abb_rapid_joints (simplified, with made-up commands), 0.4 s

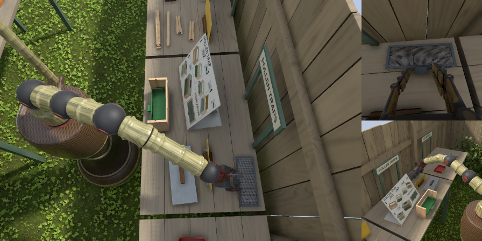R joints 24 73 -9 55 22 34 141, 923 -335 888, 51 0 -86, -1 -100 0, 64. Torso joints 245. Base. Camera 706 -480 1990, -4 39 -92, 100 0 -4
MoveAbsJ [24.1,73.1,-8.5,54.8,22.1,33.6,140.8], v10, fine, tool0;
g_MoveTo 63.7;
Set_torso [245.2];
Set_base [0.0,0.0,0.0];

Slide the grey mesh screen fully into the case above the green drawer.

MoveAbsJ [24.0,73.4,-8.5,54.5,22.0,33.6,140.9], v10, fine, tool0;
Set_base [0.1,0.0,0.0];
